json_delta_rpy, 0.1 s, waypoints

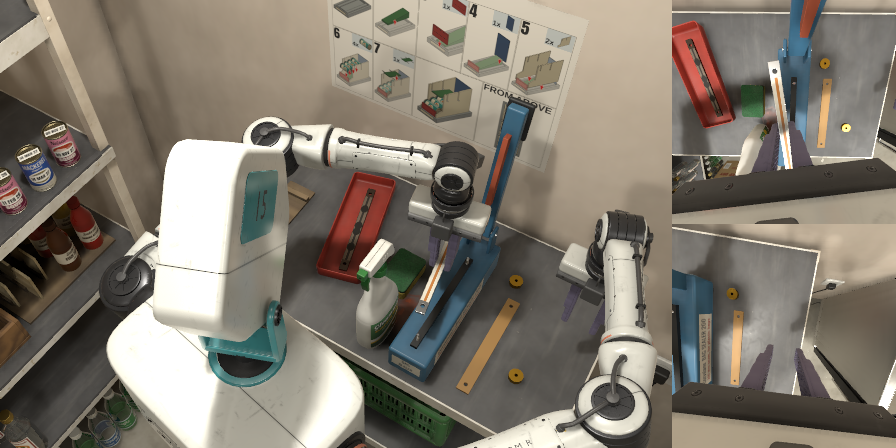R 583 -263 133, 1 0 -100, 16 -99 0, 40. L 499 -14 174, 0 1 -100, 32 -95 -1, 17. Camera -146 -395 1253, 43 43 -79, 67 -74 -4

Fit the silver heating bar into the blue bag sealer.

{"right": {"position": {"x": -0.7, "y": 0.8, "z": -0.5}, "rotation": {"roll": 0.0, "pitch": 0.2, "yaw": 0.0}}, "left": {"position": {"x": -11.5, "y": -22.5, "z": -38.0}, "rotation": {"roll": -0.5, "pitch": -0.1, "yaw": -8.5}, "grip": 0.00}}
